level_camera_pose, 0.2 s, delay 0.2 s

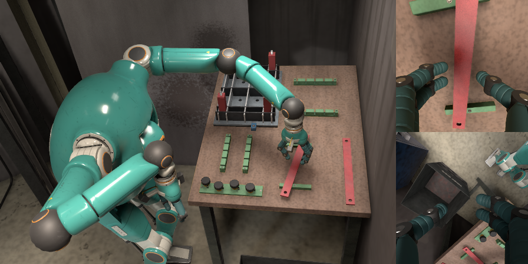R -209 1008 731, 0 100 0, -53 0 85, 39, tips 0 -29 146, 12 27 147, -12 27 147. L 178 1216 1069, 4 100 -2, -92 5 39, 39, tips 0 28 145, 12 -27 147, -12 -28 147. Base. Camera 1267, -10 69 71, 99 14 0
R448752433500600500447500585039t500500500i500500500m500500500 L545804517504600498408505539039t500500500i500500500m500500500 B500500500

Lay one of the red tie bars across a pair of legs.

L545809517503600498409504540038t500501500
